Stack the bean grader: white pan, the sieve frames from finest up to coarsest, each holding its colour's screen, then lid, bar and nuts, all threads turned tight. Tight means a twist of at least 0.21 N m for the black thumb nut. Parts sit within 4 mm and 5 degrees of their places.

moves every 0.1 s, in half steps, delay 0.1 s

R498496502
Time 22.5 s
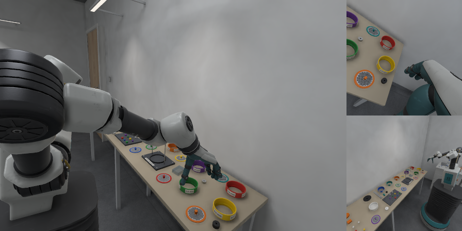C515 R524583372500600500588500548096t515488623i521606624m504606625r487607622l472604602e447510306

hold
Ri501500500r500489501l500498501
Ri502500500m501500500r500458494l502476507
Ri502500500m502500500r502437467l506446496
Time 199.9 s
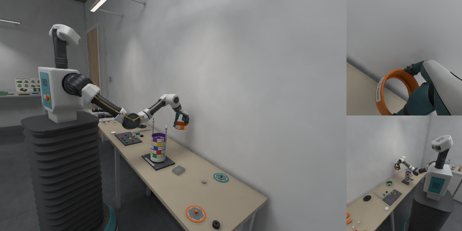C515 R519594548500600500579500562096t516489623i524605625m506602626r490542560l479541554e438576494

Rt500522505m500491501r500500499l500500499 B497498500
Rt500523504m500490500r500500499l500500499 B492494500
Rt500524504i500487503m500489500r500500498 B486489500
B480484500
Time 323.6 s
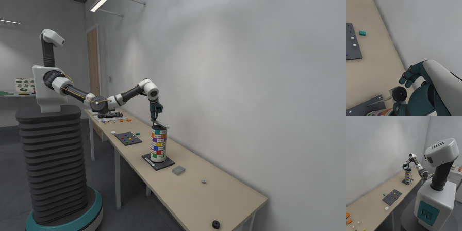C515 R471577525500600500524500597029t515525625i524568626m506568626r490540566l478539560e393555497

Rt501506498i500497499m500498499r500501500
Rt502518495i499490498m500491497r500501498l500501498
Rt503530489i498485495m499486494r500500497l500500497
Rt504534486i498484494m499486494r500500497
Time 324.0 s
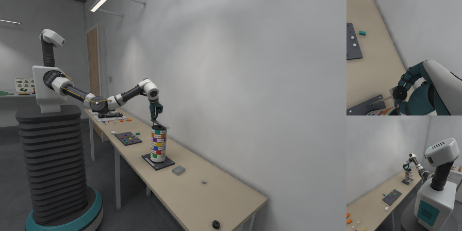C515 R471577525500600500524500597023t515527624i524565625m506564624r490541565l479539558e393555497

Rr500500497l501500498
R497494504500506498500r500500497l501501498
R497494504500518498500i497485495r500500497l501501498
R497494504500532500500t503531487m500488495r500500497l500500498
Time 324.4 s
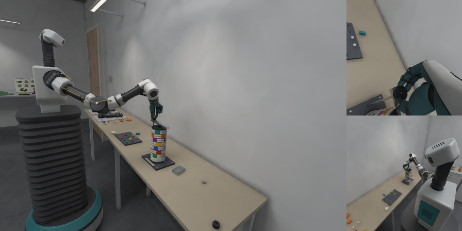C515 R471577525500600500525500597021t515528624i524564625m506564624r490541562l479540556e393555497

R497494504500542500500t503530488i497486495l500500498
R500494502500548498500t505529489i498487496m500488495r500501497l500500498
R500494502500550498500t507528490i498489497m500489496l500501498
R500494502500550498500t509526491i498490497
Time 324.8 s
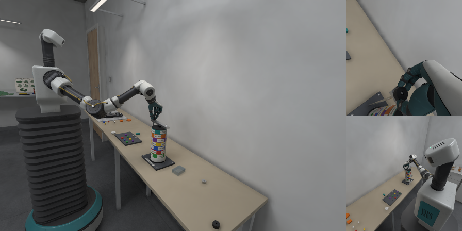C515 R470577525500600500553500585020t510528624i525562625m506564624r490541558l479540553e388561489

R500494502500550500500t511524492i497491497m500490496r499501499l500501499
R502494500500538500500t513522493i497492497r499501499l500501499
R502494500500520498500t514521494i497493498m499491497
Rt514520494i497494498r500501499
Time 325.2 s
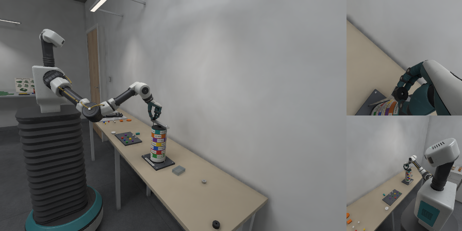C515 R470577525499600500575500566020t508529623i525562625m507565624r490542557l478541551e385564487

Rt515520494
R502494500m500492497
Rt510514497i498495499m500494498
R502492500t502504499i499498499m500498499
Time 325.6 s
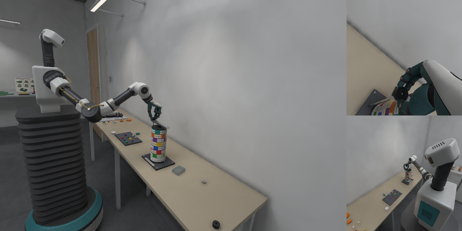C515 R470577525500600500575500566020t510528624i525562625m506565625r490543556l478542551e385564487

R502486500t499499500i500501500m500501500
R500470500t499497500i500503500m500503500
R498456502500502500500t499496500i500505500m500506501r500500501
R495454503500506500500t502489500i500513500m500511500r500499502l500499501
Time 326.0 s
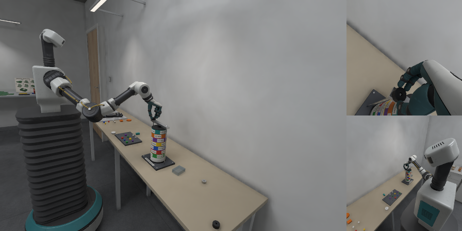C515 R471574525500600500576500565025t509526624i525564625m506567625r490543556l478542551e387563488

R495460507500510500500t504491500i499511500m500509500r500498506l501498505
R494472511500518500500t504494500i499508500r500499504l500499504
R493482517500526500500t503499500l500499503
R495486521500532500500r500500502l501498503
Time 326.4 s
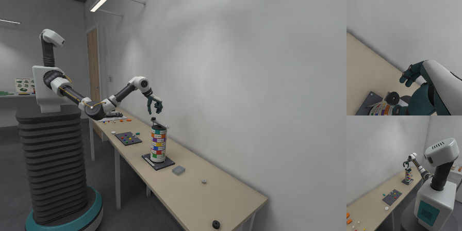C515 R471567526500600500580500560045t513516624i524576625m506576625r490541561l479540555e388562491

R495484521498532500500
R495486518498526500500t501500500m500501500r500500502
R494488513500520500500r500500502l500500501
Rr500500502
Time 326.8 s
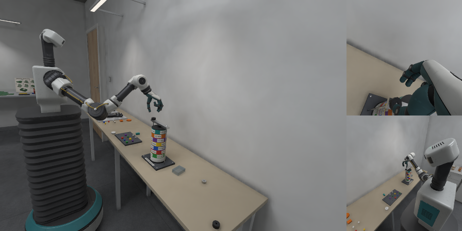C515 R470565530500600500591500541046t514517624i524577625m506577625r490541563l479538558e389565499

Rr500500502l500501501
Rr500500502
Rl500501501
hold
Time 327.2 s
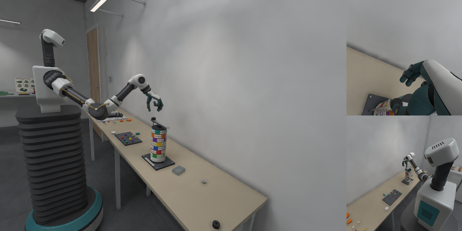C515 R470565530500600500593500537046t515517624i524577625m506577625r490541566l479539559e389566500

B500498500
B501494498
R498496500 B503489497
B504483495
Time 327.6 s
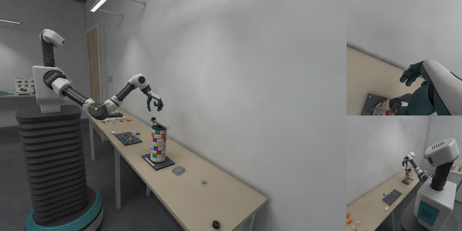C515 R471565529500600500593500537046t515517624i524577625m506577625r490541566l479539559e390566499

B505477494
B506471492
B507466491
B508462490
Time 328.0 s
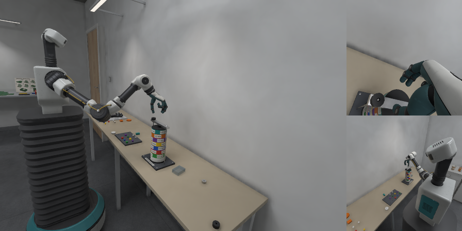C515 R479565518500600500594500535046t515517624i524577625m506577625r490541566l479539559e396565491

B509458488
B510454487
B511450486
B511447486
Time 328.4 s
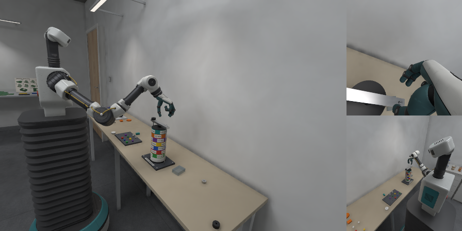C515 R494565495500600500595500531046t515517624i524577625m506577625r490541566l479539559e411566470

B512445485
B512443484
B512441484
B513440484
